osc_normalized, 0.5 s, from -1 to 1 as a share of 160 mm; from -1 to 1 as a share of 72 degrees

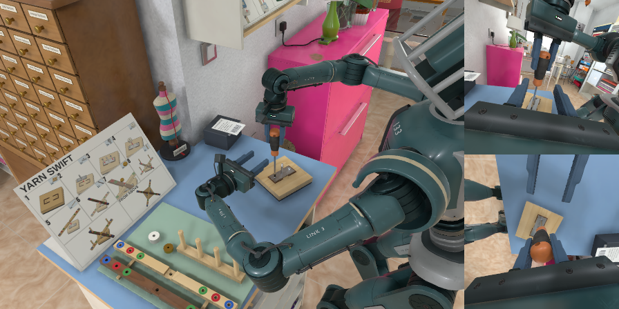R 464 72 203, 0 -1 -100, 94 35 0, 33. L 467 160 181, -9 -100 2, -100 9 0, 50. Base. Camera -50 834 909, 52 -57 -64, -77 -64 -6

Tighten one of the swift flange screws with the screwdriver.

[0.014, -0.013, -0.001, -0.002, 0.001, -0.813, 1.00, 0.000, 0.000, 0.000, 0.000, 0.000, 0.000, 0.09, 0.000, 0.000, 0.000]
